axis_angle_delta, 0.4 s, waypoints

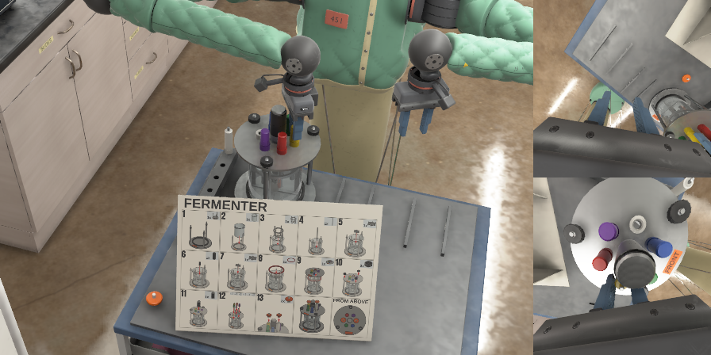R 604 -55 234, 0 0 -100, -88 -47 0, 23. L 588 213 289, 0 0 -100, 46 -89 0, 40. Base. Camera 1897 184 1304, -71 -17 -68, -25 97 2

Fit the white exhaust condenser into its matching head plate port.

right position: 0.0 -0.1 0.4; rotation: 0.63 0.76 0.15 0.1; gripper: 3.5
left position: 0.0 -0.1 0.0; rotation: 0.94 0.34 0.08 0.1
base: 0.0 0.0 0.0
